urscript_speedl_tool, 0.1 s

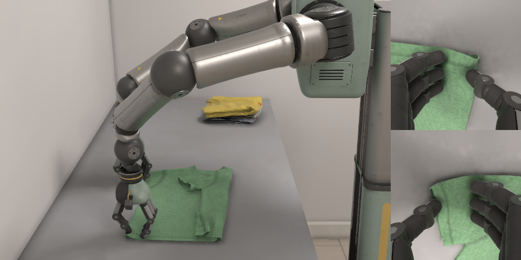R -227 744 1655, 2 100 0, 93 -2 37, 34, tips 0 -27 145, 23 26 146, 0 25 146, -23 26 146. L -183 744 1314, 1 100 1, -100 1 9, 27, tips 0 22 145, 23 -22 146, 0 -23 146, -23 -23 146. Base. Camera 763, -1 33 94, 100 3 0

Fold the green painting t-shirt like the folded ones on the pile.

speedl(in_tool([0.000, 0.000, 0.000, 0.00, 0.00, 0.00]), a=5) # right
rq_move(185) # right
set_thumb([0.000, 0.000, 0.000]) # right
set_index([0.000, 0.000, 0.000]) # right
set_middle([0.000, 0.000, 0.000]) # right
set_ring([0.000, 0.000, 0.000]) # right
speedl(in_tool([0.000, 0.000, 0.000, 0.00, 0.00, 0.00]), a=5) # left
rq_move(201) # left
set_thumb([0.000, 0.000, 0.000]) # left
set_index([0.000, 0.000, 0.000]) # left
set_middle([0.000, 0.000, 0.000]) # left
set_ring([0.000, 0.000, 0.000]) # left
set_base([0.000, 0.000, 0.00])
